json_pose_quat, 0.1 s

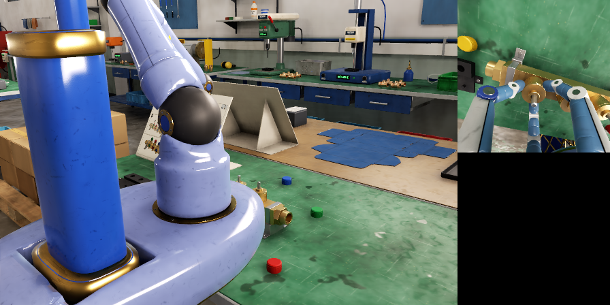R 344 286 97, 0 0 -100, -22 -97 0, 33, tips 0 -25 147, 21 13 147, -21 12 147. Base. Camera -403 -548 506, 68 67 -30, 69 -72 -3
{"arm": {"position": [0.344, 0.286, 0.097], "rotation": [0.002, 0.994, -0.113, 0.000], "gripper": 0.033, "thumb": [0.000, -0.025, 0.147], "index": [0.021, 0.013, 0.147], "middle": [-0.021, 0.012, 0.147]}, "base": [0.000, 0.000, 0.000]}

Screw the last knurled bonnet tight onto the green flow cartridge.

{"arm": {"position": [0.345, 0.287, 0.098], "rotation": [0.002, 0.979, -0.203, 0.000], "gripper": 0.019, "thumb": [0.000, -0.012, 0.141], "index": [0.006, 0.001, 0.139], "middle": [-0.005, 0.002, 0.139]}}
